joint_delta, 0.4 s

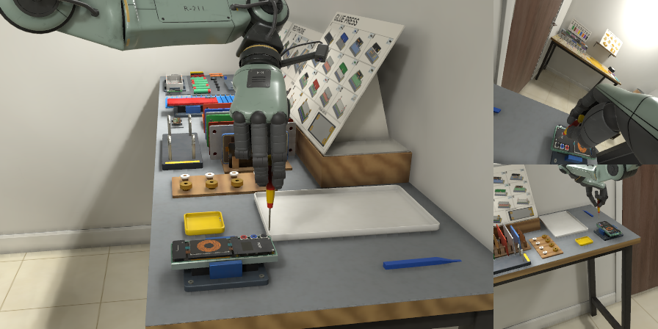R joints 7 40 49 -39 -109 115, 641 -207 147, -4 -9 -99, -61 -79 10, 1, tips 21 45 148, 31 67 150, 8 63 149, -14 51 69. Torso joints 824. Base. Camera 245 -787 425, 49 80 -35, 85 -52 0

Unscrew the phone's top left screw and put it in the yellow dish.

R506539424524496562499t501505499i499494498m501500501r500500500 B500500500
